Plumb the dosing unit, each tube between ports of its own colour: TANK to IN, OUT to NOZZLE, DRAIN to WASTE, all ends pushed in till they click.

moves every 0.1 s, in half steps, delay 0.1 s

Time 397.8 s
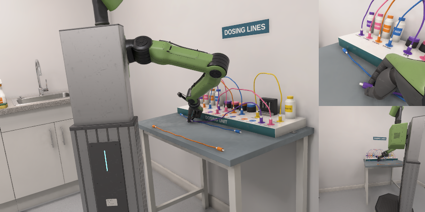C512 R537602634468590529564499577003t516532625i516557626m507544574r490540566e561521543

Rt500518493i503484493
R501498501t500517494m500500497r500500497
R501482501494504494500m500500497r500500497
R497460503490508487500t500514496i502487495m500500497
R484434510494504473500t500508498i501492497m500500497r500500497
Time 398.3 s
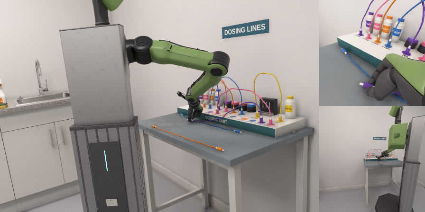C512 R537599634472592526566499575002t516534624i516557625m507544569r490540561e564515548

R477414516500498459500t501510497i502490497m500500497
R494412517500492450500t501513496i502488496m500500497r500501497
R519422515496490446500t501515495i502487495m500500497
R548436521493490443500t501516495i502485494m500500497r500501498e502494514
R562446527491490445500t502517495i503484494r500501498e499510501
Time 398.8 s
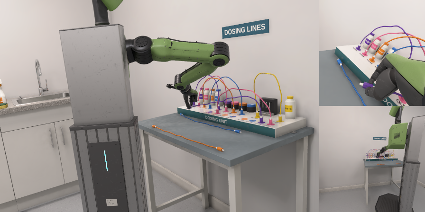C512 R540579638512597523556474579002t516533624i516557625m507544565r490541557e566508556

R560444525490492446500m500501498e494528494
R549438522487494449500r500501499e489552488
R535434522486496453500
R529432525484496457500
R530434529482498464500
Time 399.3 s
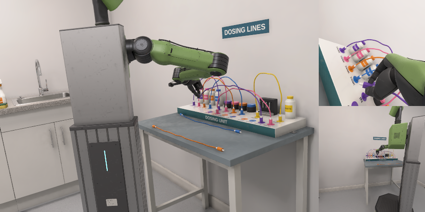C512 R553564644550585514538464585002t516534624i517557626m507545563r490543556e561525554

R535440533481498468500
R529454530484498477500
R524466522486498483500
R514480512t502513495i502486494
Rt501508498i500491497
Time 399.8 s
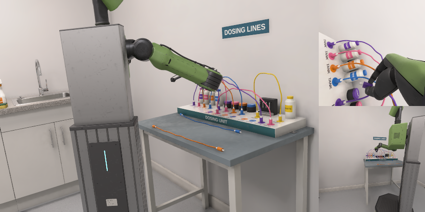C512 R560553650565576504531469590002t516534624i517557626m507545563r490543556e556538562

Rt501506498i500493497
Ri500493498
B499500499
B490500494
B475500486
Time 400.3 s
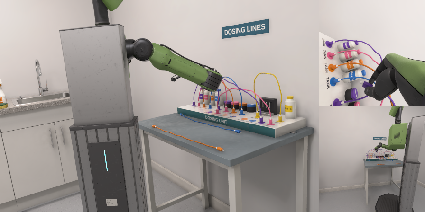C512 R561553649565576504531469590003t517533624i516558626m507545563r490543556e556538560

B460501477
R500494486 B454501472
B456501473
B469501482
R499504510 B486500492
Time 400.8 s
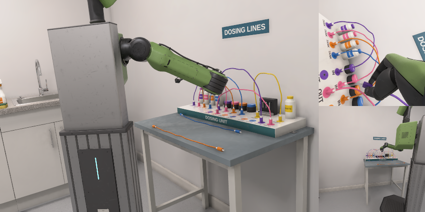C512 R567552616565576499538468587003t517533624i516558626m507545563r490543556e555537530

hold
hold
R500500503
hold
hold
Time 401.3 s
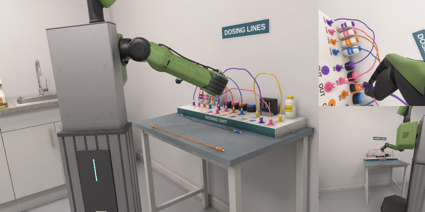C512 R567553617565576499538469587003t517533624i516558626m507545563r490543556e555538530

hold
hold
hold
Rt499507498m500500501r500500501
hold
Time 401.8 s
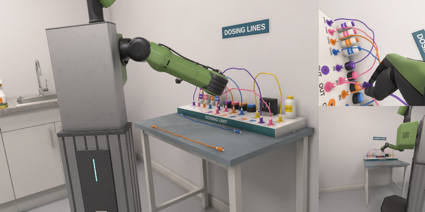C512 R567553617565576499538469587003t517533624i516558626m507545563r490543556e555538529

hold
R498506511495490496500
R496514520491478492500
R494524532486466488500
R491530540485456484500
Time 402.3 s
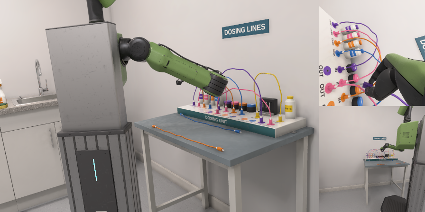C512 R566555621569572504525472593003t517533624i516558626m507545564r490543557e554539529

R490538545483452480500t500508498i502491497
R489542543484450478500t500509497i502489496m500500499
R486544541487450475500t500511497i502488496r500500499
R483546538488452474500t501513496i502486495
R484552534490452472500t500515495i502485494
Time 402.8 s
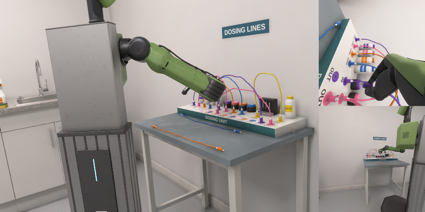C512 R564565633576559526479485597003t517533624i516557625m507545563r490543556e549545526

R488558529492454469500t501517494i503484493
R498564520494458471500
R506568511498464475500t501514496i502487495
R513564506500478484500t501515495i501485494
R515554508t501510497i500489496
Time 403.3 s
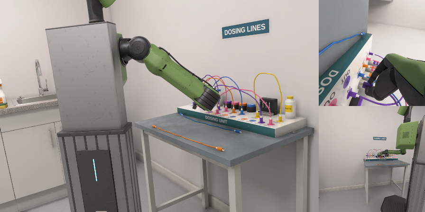C512 R564581639576543549447497585002t517534624i517557625m507545563r490543556e543552522

R509532508t500507498i500493498
hold
Rt500507498
Rr500500501
R500500497498500499500
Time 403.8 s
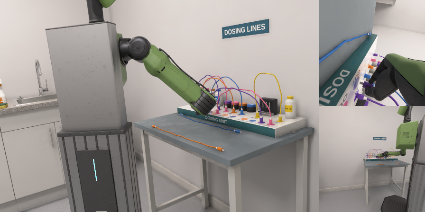C512 R565585640576542550446497584003t517533624i516558626m507545563r490543556e540555523

R500506497497498492500
R500510497495494488500
R500508497
R501502498498498496500
R500502500
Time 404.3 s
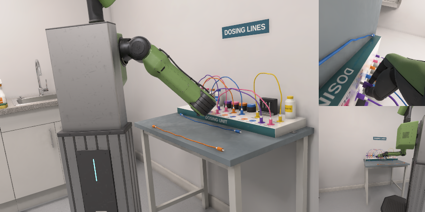C512 R565586639577539551444503583003t517533624i516558626m507545563r490543557e540556523

R500506500
R500508500
R500508500
hold
hold
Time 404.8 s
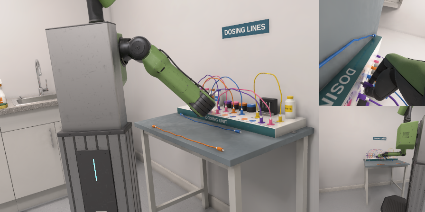C512 R565587639577539551444503583003t517534624i516558626m507545563r490543557e539557523

R501504498t500508498i502490496
Rt500510497i502488495r500500499
Rt501514496i503484494
R503506497t501522492i504477490m500500501
R504510498t502528488i505472486
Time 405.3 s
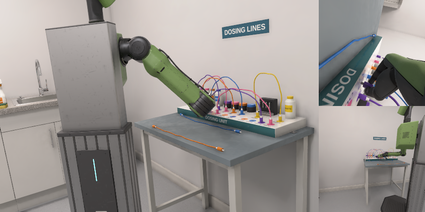C512 R565588639577539551444503583002t516534624i516557625m507545563r490543556e539557523

R505514497i505472486
R507516495i505471485m500500499
R507514495t504526489
Ri506471486
hold
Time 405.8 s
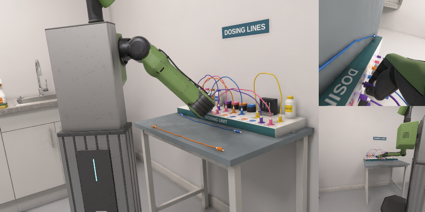C512 R565588639577538551444502583001t515535624i516557625m507545563r490543556e538557523

hold
R503506497t502514495i503485494
R500502497t500499500i500499500
R500500497t500498500i500501500
R501498498500500500500t500498500i500501500
